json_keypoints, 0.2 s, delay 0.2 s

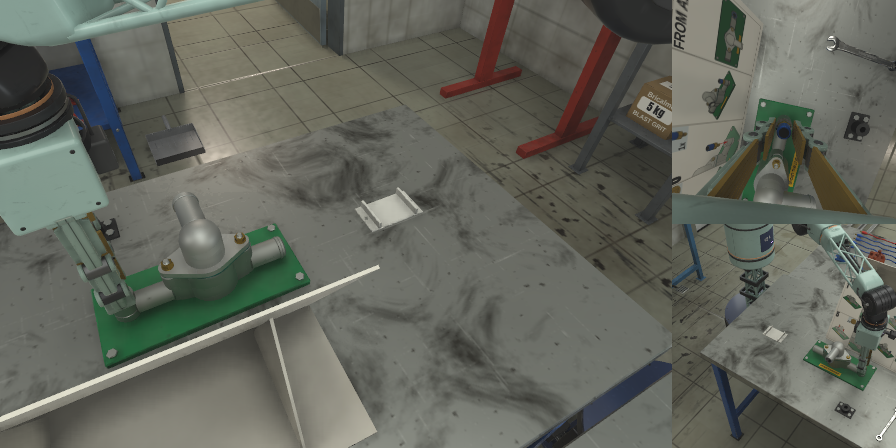R 1013 -536 79, 1 0 -100, 8 -100 1, 34. Camera 923 -121 538, -33 -60 -73, -88 47 2
{"arm": {"points": [1011.3, -535.9, 199.0, 1010.4, -509.5, 78.8, 1014.8, -563.4, 79.1]}}

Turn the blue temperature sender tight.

{"arm": {"points": [1010.9, -536.0, 200.3, 993.4, -516.9, 80.1, 1030.9, -556.0, 80.6]}}
